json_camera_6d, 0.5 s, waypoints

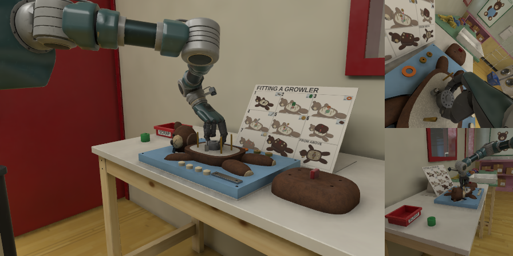R 77 49 1022, 2 98 19, 68 12 -72, 37, tips 15 19 125, 24 71 125, 6 72 125, -10 40 61, -21 39 55. Base. Camera 308, -2 -98 -20
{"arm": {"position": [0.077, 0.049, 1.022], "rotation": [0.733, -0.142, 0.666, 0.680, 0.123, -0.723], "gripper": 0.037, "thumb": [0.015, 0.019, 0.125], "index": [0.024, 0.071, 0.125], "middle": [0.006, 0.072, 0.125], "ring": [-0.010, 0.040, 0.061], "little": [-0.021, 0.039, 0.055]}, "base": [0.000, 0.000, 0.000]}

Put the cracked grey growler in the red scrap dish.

{"arm": {"position": [0.076, -0.004, 1.012], "rotation": [0.348, -0.185, 0.919, 0.937, 0.049, -0.345], "gripper": 0.023, "thumb": [0.015, 0.030, 0.123], "index": [0.024, 0.065, 0.124], "middle": [0.006, 0.065, 0.123], "ring": [-0.010, 0.041, 0.056], "little": [-0.021, 0.040, 0.053]}, "base": [0.000, 0.000, 0.000]}
